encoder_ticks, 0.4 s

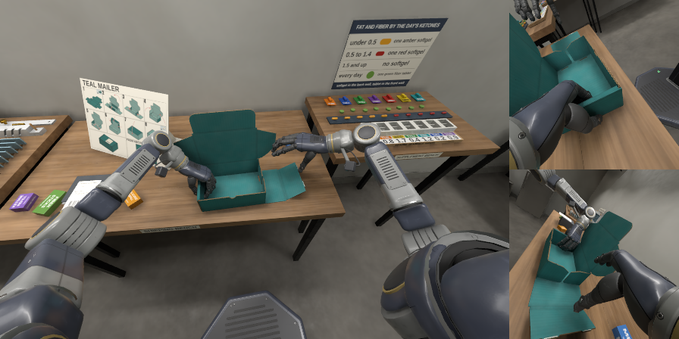R joints 62 51 -64 79 104 -72 -67, 526 -202 137, 18 43 -88, 35 81 47, 96, tips 24 -5 125, 21 105 124, 4 111 125, -13 115 118, -29 107 100. L joints 25 62 -70 49 93 -87 -68, 514 114 20, -27 6 -96, 3 100 6, 6, tips 16 -35 124, 21 -54 125, 4 -56 124, -12 -66 119, -27 -63 109. Torso joints 565. Base. Head -9 50. Camera 109 -13 622, 63 -10 -77, -16 -99 0
2752,2629,1316,2949,3235,1224,1286,96,24,-5,125,21,105,124,4,111,125,-13,115,118,-29,107,100,2329,2752,1246,2603,3108,1058,1275,6,16,-35,124,21,-54,125,4,-56,124,-12,-66,119,-27,-63,109,565,0,0,2048,1943,2619

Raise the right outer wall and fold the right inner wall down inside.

2763,2616,1321,2932,3233,1224,1268,75,15,4,125,21,90,126,4,94,125,-12,94,121,-27,96,107,2321,2750,1242,2592,3107,1053,1277,0,17,-49,118,21,-47,122,4,-57,123,-12,-69,122,-27,-63,109,565,0,0,2048,1943,2619
